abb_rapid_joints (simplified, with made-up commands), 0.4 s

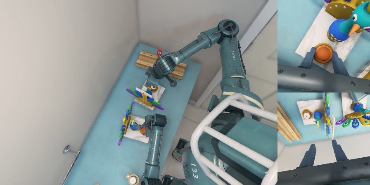R joints 97 71 -95 130 76 -79 58, 415 -264 281, 35 2 -94, -5 100 0, 43. L joints 30 -6 -73 85 8 -103 -81, 356 -75 37, 31 16 -94, 46 -89 0, 44. Torso joints 488. Base. Camera 253 124 1163, 19 -32 -93, -91 -42 -4
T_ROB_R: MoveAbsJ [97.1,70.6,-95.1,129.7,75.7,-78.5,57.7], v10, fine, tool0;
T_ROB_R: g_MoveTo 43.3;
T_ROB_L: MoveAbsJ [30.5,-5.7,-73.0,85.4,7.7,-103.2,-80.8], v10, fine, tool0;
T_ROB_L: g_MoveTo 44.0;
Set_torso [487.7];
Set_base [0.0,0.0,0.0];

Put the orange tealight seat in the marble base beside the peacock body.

T_ROB_R: MoveAbsJ [97.1,70.5,-95.1,129.7,75.7,-78.5,57.7], v10, fine, tool0;
T_ROB_L: MoveAbsJ [30.4,-5.7,-73.1,85.2,7.7,-102.9,-80.7], v10, fine, tool0;
T_ROB_L: g_MoveTo 64.0;
